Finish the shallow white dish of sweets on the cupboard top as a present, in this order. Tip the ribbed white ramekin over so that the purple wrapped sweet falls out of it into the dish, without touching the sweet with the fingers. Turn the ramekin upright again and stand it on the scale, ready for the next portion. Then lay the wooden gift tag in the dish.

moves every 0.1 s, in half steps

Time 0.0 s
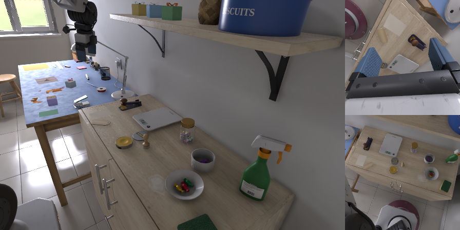C529 R398562496489599513511488599094e392445349

hold
R513504490500502500500
R531510474501504502500
R549516459505512504500
R567522445509522506500
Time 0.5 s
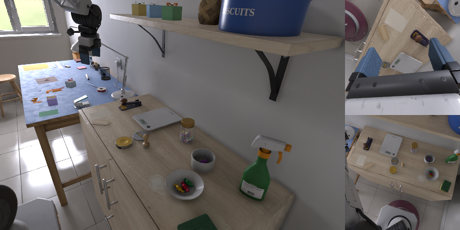C529 R406564489488598516518486597094e392444345

R576526438512528506500
R579526436513532508500
R581526435514534509500
R583528433514534509500
R584526435514534509500
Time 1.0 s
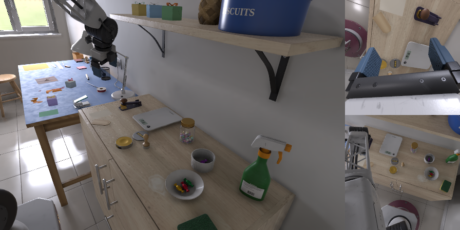C529 R428571472488594533547477585094e393443330

R582526436513534508500
R581526435513534508500
R583526433513534508500
R583526433513534508500
R584526435514534509500
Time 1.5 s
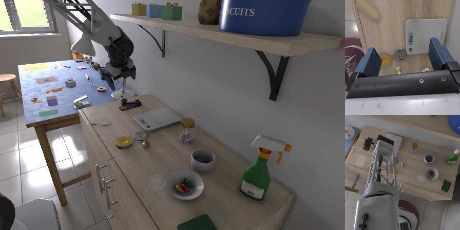C529 R450578454493588548573472562094e391444320

R584528435514534509500
R584526435513534508500
R584526435513534508500
R584526435513534508500
R583528433513534508500
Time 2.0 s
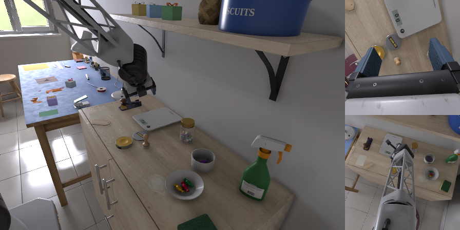C529 R473585436503580560591473532094e389447316

R584526432513534508460
R585526434514534509460
R587526435514534509460
R587528435513536508460
R584530435513536508460
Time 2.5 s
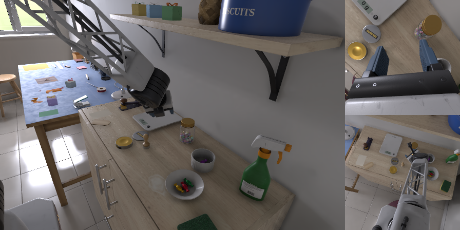C529 R496593418517573567598479498054e391452317

R585530437513534508464
R588530437513534508500
R588532437514534509500
R586534438514534509500
R586538441513534508500
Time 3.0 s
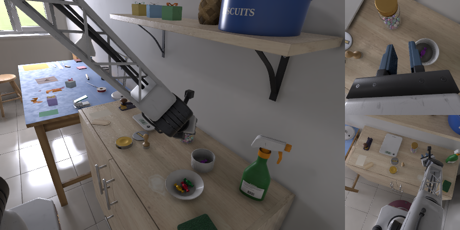C529 R519601401532566568593490466026e399458321

R587542443513534508500
R588546447513532508500
R583552453512530506500
R569554469508522504500
R550552487504510502500
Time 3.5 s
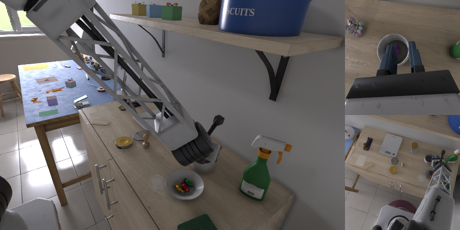C529 R539615388545562565582500443026e415467324

R530536500
R512514503
hold
hold
R498500501500502500500
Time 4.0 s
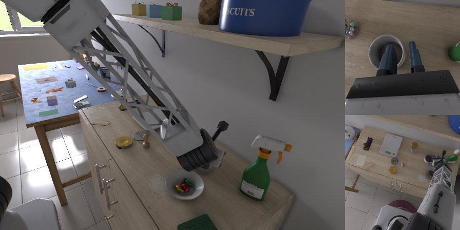C529 R542618389545561565582500443026e420470325

hold
R502502503
R505504514
R507510522
R507520520
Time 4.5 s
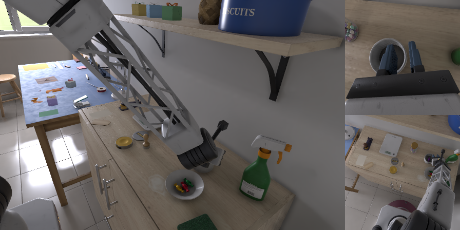C529 R543620392545562564582500442026e421471327

R506528515
R506528511
R504524505
R502516503
R501510502502500499475
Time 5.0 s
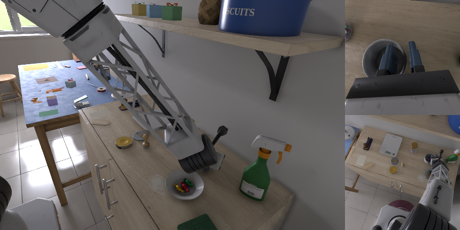C529 R544626394545561565582500442026e426475329

R501506502
R500504500500500500500
hold
hold
hold
hold
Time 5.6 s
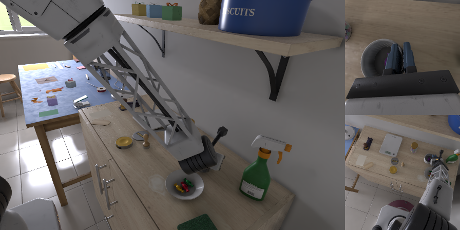C529 R544626394546561565582500442009e426476329

R500488500
R500472500
R498448497
R497434492499498498500
R493436490492494489500
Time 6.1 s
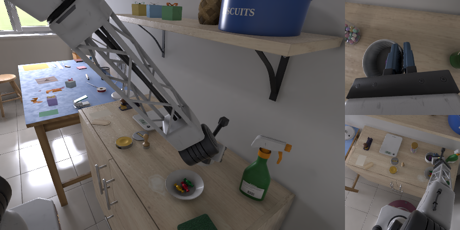C529 R543615393546561564582498443009e421471327

R490448493483490478500
R487458492477490472500
R486466491475490474500e433508480
R484470489474488475500
R484474489474488475500
